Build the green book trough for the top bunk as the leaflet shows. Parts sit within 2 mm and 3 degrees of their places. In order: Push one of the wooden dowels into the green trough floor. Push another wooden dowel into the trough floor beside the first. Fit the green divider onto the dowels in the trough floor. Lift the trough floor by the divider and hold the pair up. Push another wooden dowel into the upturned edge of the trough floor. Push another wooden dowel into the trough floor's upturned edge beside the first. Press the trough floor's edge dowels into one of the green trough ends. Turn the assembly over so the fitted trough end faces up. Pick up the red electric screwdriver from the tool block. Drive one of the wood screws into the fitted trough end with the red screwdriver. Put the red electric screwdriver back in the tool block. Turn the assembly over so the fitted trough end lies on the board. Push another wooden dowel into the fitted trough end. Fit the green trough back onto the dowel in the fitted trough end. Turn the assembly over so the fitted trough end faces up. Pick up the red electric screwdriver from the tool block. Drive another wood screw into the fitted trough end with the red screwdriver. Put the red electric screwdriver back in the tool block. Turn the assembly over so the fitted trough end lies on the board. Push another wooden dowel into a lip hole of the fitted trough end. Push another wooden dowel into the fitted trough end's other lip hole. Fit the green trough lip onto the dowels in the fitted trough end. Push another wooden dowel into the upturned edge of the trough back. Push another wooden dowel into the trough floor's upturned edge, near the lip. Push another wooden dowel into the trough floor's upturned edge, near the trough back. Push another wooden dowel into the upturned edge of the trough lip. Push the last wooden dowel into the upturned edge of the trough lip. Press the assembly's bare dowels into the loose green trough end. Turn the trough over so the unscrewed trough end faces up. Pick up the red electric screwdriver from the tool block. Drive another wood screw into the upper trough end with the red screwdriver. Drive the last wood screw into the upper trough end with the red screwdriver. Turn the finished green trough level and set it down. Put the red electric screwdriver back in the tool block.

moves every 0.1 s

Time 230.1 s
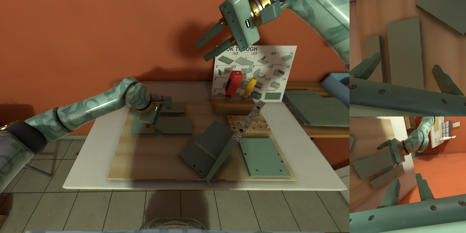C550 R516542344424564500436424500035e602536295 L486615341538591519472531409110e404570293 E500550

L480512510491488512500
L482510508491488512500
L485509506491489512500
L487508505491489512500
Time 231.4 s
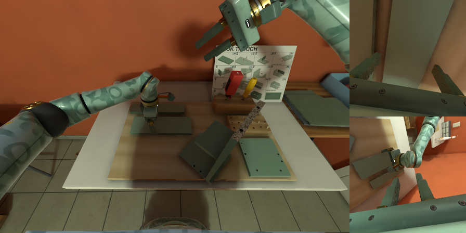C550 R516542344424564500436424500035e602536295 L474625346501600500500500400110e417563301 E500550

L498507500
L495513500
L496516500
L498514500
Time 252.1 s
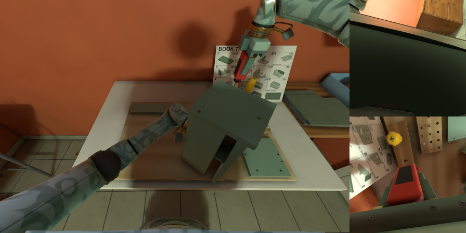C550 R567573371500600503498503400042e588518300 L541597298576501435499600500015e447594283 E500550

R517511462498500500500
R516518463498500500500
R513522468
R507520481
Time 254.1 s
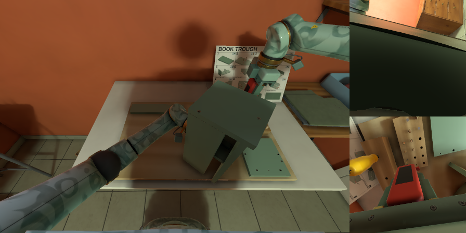C550 R574589353500600501498501400042e608524289 L541597298576501435499600500015e447594283 E500550

R500493500
R500482499
R500464499
R500452496
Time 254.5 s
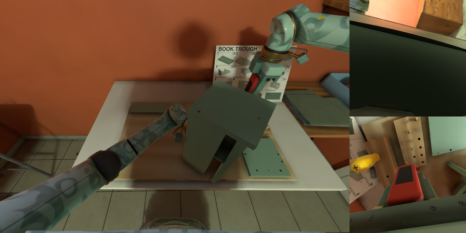C550 R574581353500600501498501400042e607521289 L541597298576501435499600500015e447594283 E500550

R498452483
R496459468
R496464458
R495466454499500500500
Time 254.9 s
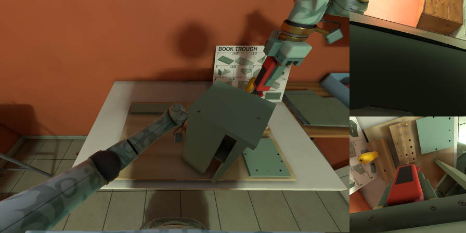C550 R573564342500600501498501400042e612512281 L541597298576501435499600500015e447594283 E500550

R494466454
R492465455
R491464456
R490463457499500501500
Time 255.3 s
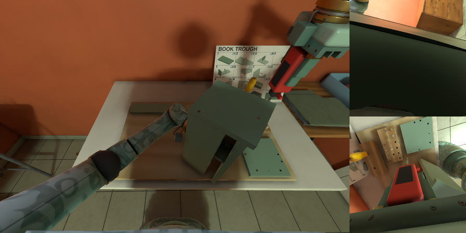C550 R570549323500600501498501400042e618507270 L541597298576501435499600500015e447594283 E500550

R490461458
R489460460
R488458463
R487456466
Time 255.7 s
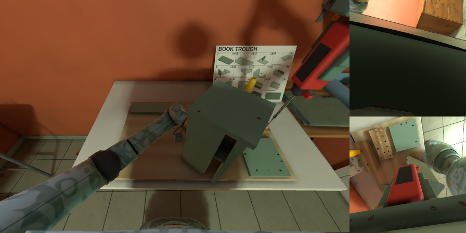C550 R565532307498600500498500400042e619500263 L541597298576501435499600500015e447594283 E500550

R485454470
R481453475
R470459483
R458467490
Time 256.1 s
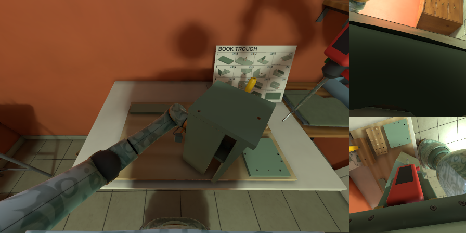C550 R557513297498600500498500400042e612489261 L541597298576501435499600500015e447594284 E500550

R450478498
R446487504500500500500
R445495508
R444498510
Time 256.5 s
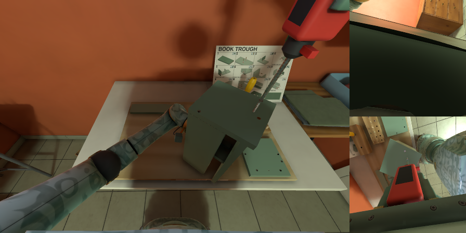C550 R538507297499600500498500400042e595481270 L541597298576501435499600500015e447594283 E500550

R444500512
R447501511
R463505508
R482509504
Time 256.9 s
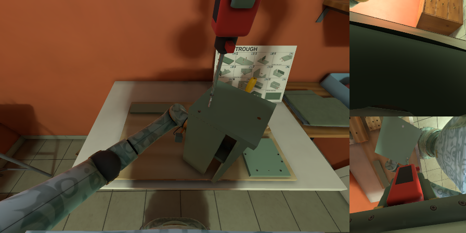C550 R514508302499600500498500400042e578478278 L541597298576501435499600500015e448594283 E500550

R495507502
R499502501500500501500
hold
hold
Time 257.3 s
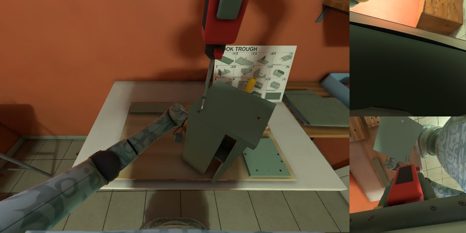C550 R512510302498600500498500400042e577480280 L541597298576501435499600500015e447594283 E500550

hold
hold
hold
R500499500
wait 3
R498504501
R497508503
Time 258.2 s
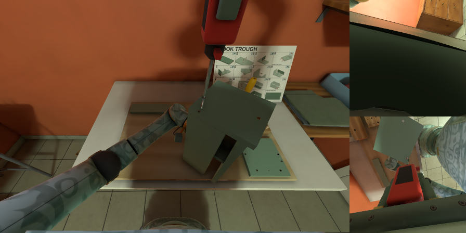C550 R512511303498600500498500400042e577480280 L541597298576501435499600500015e447594283 E500550

R497510502
R499510501
R500516500
R500520500
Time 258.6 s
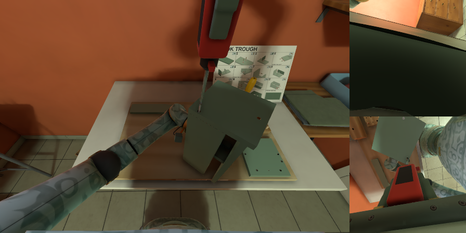C550 R512515304498600500498500400042e578483283 L541597298576501435499600500015e447594283 E500550

R500514499
R500510500
R501511501
R501511502
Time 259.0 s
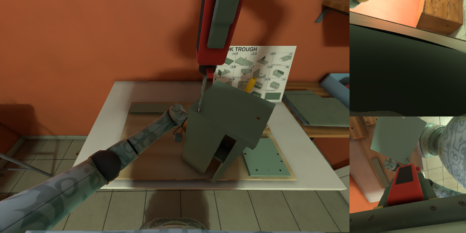C550 R512518304498600501498501400042e579484284 L541597298576501435499600500015e447594284 E500550

hold
R500512502
hold
hold
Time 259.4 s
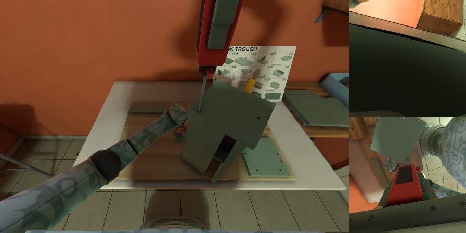C550 R512518304498600501498501400042e579484284 L541597298576501435499600500015e447594284 E500550

R500512501
hold
R501512502
R501512502
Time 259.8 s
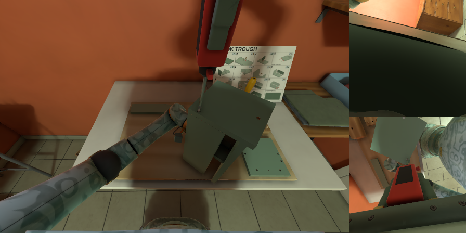C550 R512518303498600501499501400042e579484285 L541597298576501435499600500015e448594284 E500550

hold
R500512502
hold
R500512502
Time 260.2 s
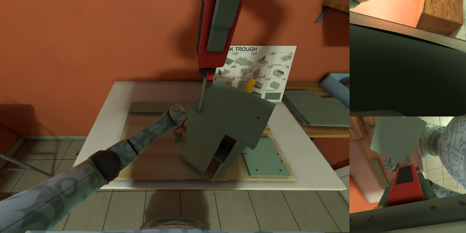C550 R512519304498600501499501400042e579484285 L541597298576501435499600500015e447594284 E500550

hold
R500512501
hold
R500512502
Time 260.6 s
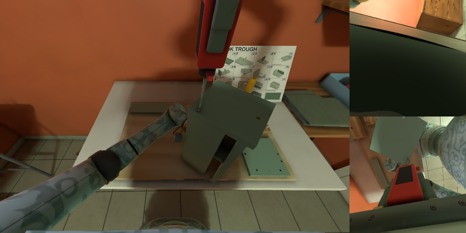C550 R512519303498600501499501400042e579484285 L541597298576501435499600500015e447594284 E500550

hold
hold
R501512502
hold
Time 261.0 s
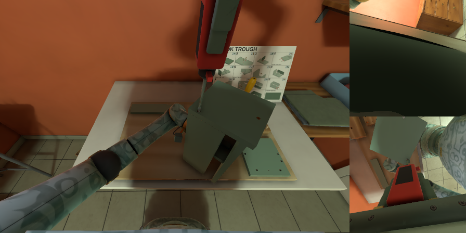C550 R512520303498600501499501400042e580485285 L541597298576501435499600500015e447594284 E500550

hold
R500512502
hold
hold
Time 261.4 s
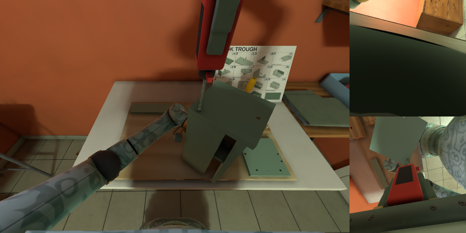C550 R512520303498600501499501400042e580485285 L541597298576501435499600500015e447594284 E500550

hold
R500512501
hold
hold
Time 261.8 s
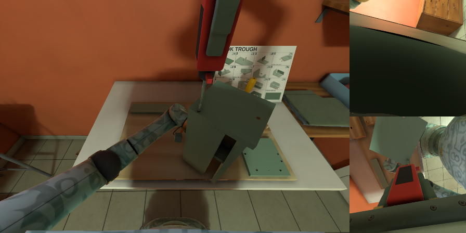C550 R512520303498600501499501400042e580485285 L541597298576501435499600500015e447594284 E500550

hold
R500511502
R500511502
hold
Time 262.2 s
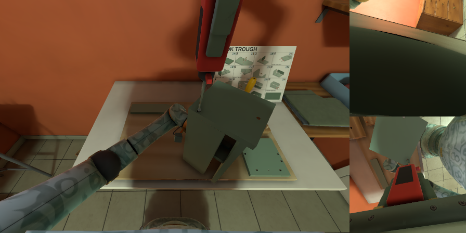C550 R511521303498600501499501400042e580485285 L541597298576501435499600500015e447594284 E500550

R501511502
hold
R500511502
R500511501
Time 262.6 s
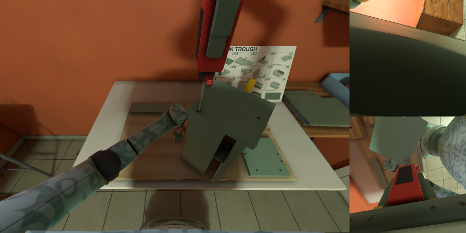C550 R512521304498600501499501400042e580485286 L541597298576501435499600500015e447594284 E500550

R500511501
hold
R500511502
hold
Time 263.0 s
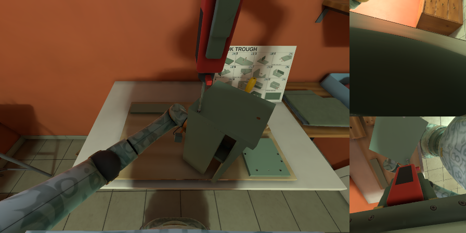C550 R511521303498600501500501400042e580486286 L541597298576501435499600500015e447594284 E500550

R501511502
hold
R500511502
R500511501
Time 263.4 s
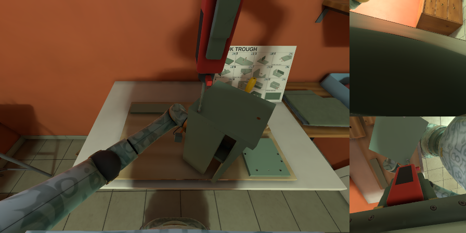C550 R512522304498600501500501400042e580486286 L541597298576501435499600500015e447594284 E500550

hold
hold
R501511502
hold
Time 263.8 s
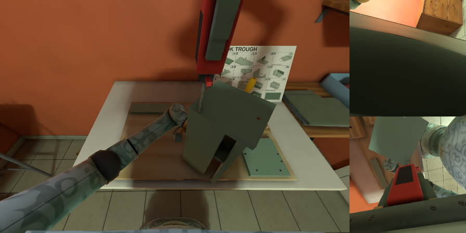C550 R512522303498600501500501400042e580486286 L541597298576501435499600500015e448593284 E500550

hold
hold
L500501502500499499500
L500501502
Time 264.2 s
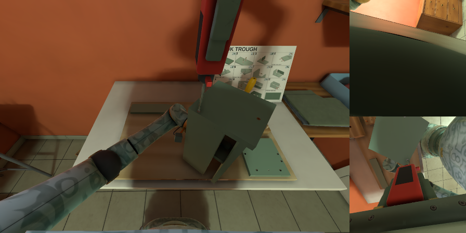C550 R512522303498600501500501400042e580486286 L541597298575501434499600500015e448593284 E500550

R500510502
hold
hold
hold
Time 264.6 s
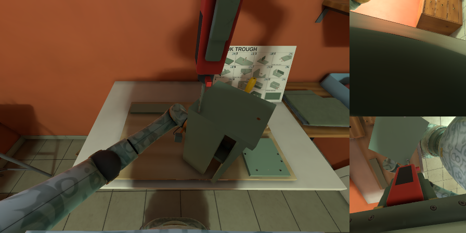C550 R511522304498600501500501400042e580486286 L541597298575501434499600500015e448593284 E500550

hold
hold
hold
R500497501500501500500
